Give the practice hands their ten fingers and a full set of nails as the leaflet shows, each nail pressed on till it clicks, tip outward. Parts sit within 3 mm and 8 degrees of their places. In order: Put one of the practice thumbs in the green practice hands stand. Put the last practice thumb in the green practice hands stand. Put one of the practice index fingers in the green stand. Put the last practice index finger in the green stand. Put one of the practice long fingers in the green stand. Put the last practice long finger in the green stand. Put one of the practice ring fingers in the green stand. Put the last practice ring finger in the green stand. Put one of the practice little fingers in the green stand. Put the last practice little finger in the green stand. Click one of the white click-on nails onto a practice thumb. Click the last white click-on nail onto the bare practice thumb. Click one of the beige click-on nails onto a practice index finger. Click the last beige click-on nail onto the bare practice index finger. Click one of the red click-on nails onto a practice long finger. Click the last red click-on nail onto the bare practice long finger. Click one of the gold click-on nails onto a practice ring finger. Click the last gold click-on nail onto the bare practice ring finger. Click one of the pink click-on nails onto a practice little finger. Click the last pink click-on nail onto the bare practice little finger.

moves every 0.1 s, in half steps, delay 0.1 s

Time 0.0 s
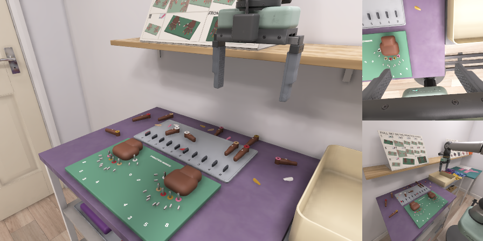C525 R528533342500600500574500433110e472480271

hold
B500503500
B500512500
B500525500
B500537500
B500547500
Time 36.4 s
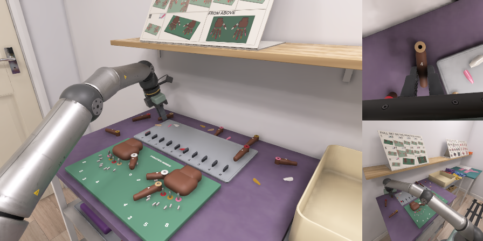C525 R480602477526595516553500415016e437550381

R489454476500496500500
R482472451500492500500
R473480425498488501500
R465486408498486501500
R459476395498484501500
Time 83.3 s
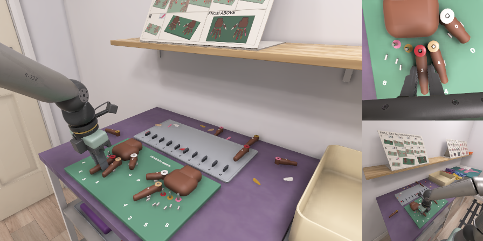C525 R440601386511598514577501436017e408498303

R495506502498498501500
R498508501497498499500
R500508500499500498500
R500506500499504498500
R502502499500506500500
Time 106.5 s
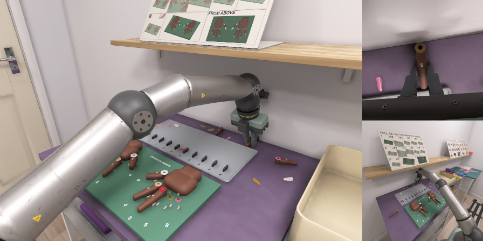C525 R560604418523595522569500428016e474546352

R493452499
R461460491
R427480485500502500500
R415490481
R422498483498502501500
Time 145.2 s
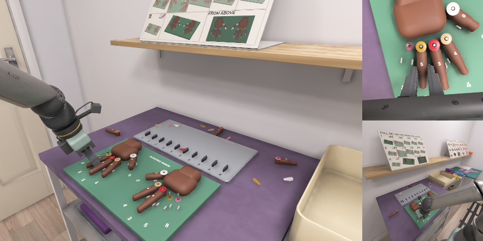C525 R434601391526594522563500423016e407498302

hold
R501508497498496501500
hold
R501506497
R502506499498500501500
hold
R504506498
R505506498
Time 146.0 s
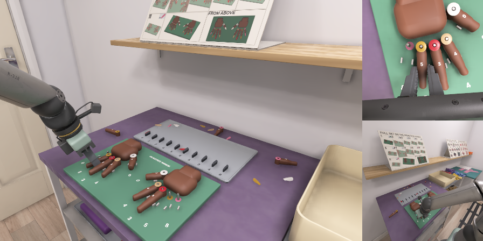C525 R434601391526594522564500423016e407498302

R507508497
R509506496
R511506495
R510508493
R507508492
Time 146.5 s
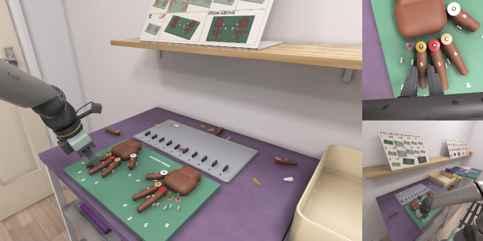C525 R434601391525594522564501423016e407498302

R504508494
R500506496
R497508497
R496508500
R496506502498498501500
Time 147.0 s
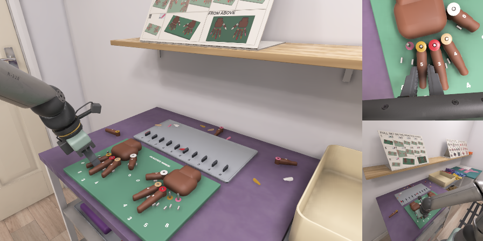C525 R434601391526594522564500423016e407498302

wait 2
R499506503
R498506501499500503500
R496506500
R494506501
R495506502500502500500
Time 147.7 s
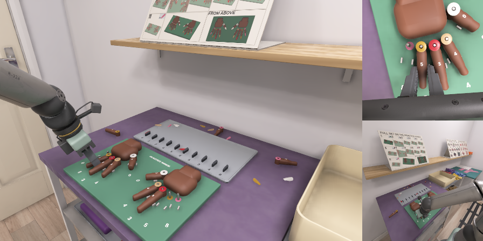C525 R434601391526594521564500423016e407498302

R494506501
R494506501499500503500
R493506499499496503500
R492506501499492503500
R492506501499496503500
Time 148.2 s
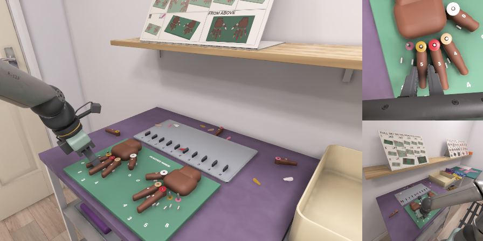C525 R434601391526594522564500423016e407498302

R492506501499502503500
R496504500499504503500
R497500499499504503500
R501500497
R503502497500498500500
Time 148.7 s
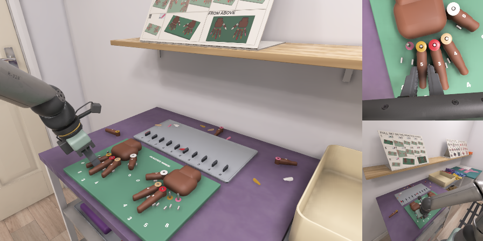C525 R434601391526594521563500422016e407498302

R504504498500496500500
R504506498498494501500
R502506499498494501500
hold
R500508500499498498500
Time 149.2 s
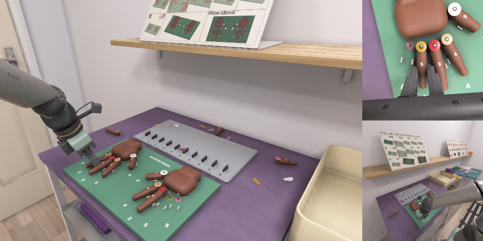C525 R434601390525594522565501424016e407498302

R500506500499504498500
R502506499500506500500
hold
R504506498498506501500
R505506496
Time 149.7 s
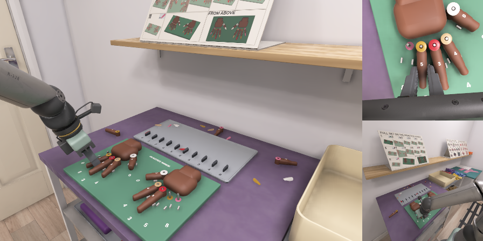C525 R434601391526594521563500422016e407498302

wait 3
R503508497498500501500
hold
hold
R504508498497502499500
R502506499497506499500
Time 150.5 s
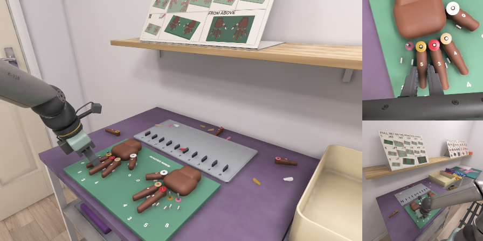C525 R434601391526594521562500422016e407498302

R502506499498508501500
R504506498498508501500
hold
R503506497
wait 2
R503508497
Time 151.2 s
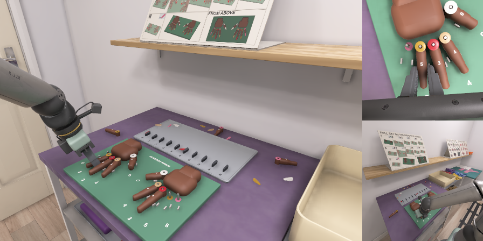C525 R434601391526594520560500420016e407498303

R502508499
R504506498
R505506498
hold
R508506499
R507508497
R508506494
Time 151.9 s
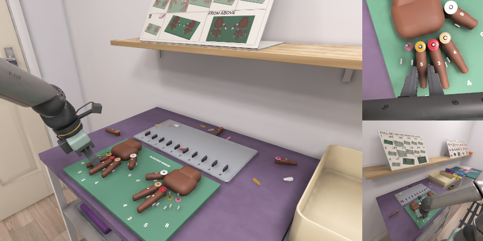C525 R434601391526594520560501420016e407498303

hold
R507508492
hold
R503506492
R502506495497502499500
R498508496
R497508499497500499500
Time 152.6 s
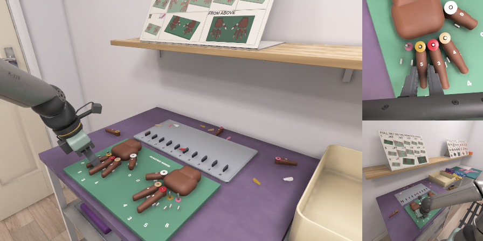C525 R434601391526594521560501420016e407498302

R498506501
R499506503498502501500
R499506503498504501500
R501506502500506500500
R498506501500506500500
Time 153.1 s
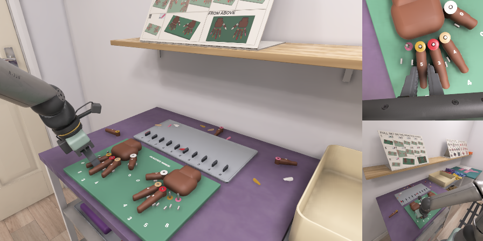C525 R434601391527594519559500419016e407498303

hold
R497506503
R495506502
hold
R494506505
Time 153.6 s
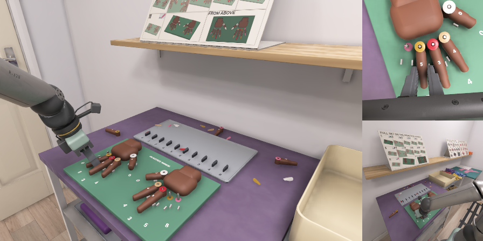C525 R434601391528594519557499418016e407498303

R494506507
R493506508
R500500500500500500500
hold
hold
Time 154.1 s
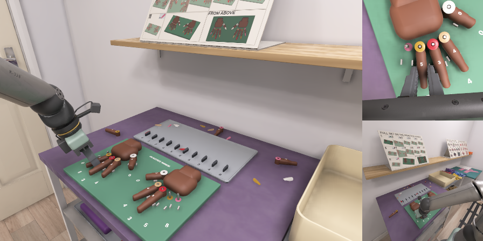C525 R434601391528594518557499418016e407498304

hold
hold
R498500501500496500500
R500500500500494500514
R500500500500494500504
hold
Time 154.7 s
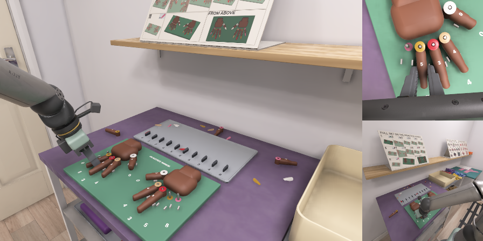C525 R434601391528594519560499420029e407498303

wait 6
R502502499
hold
hold
R496482495
R490464502501506502500
